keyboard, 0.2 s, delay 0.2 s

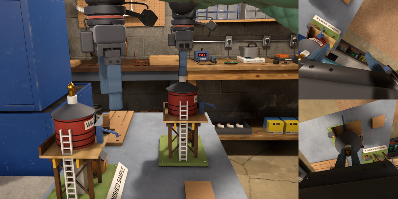R 99 135 831, 0 100 0, -5 0 -100, 17. L -74 117 486, 0 100 0, 28 0 -96, 110. Base. Camera 416, -1 26 97, 100 2 0

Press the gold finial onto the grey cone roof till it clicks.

R> f1 x17
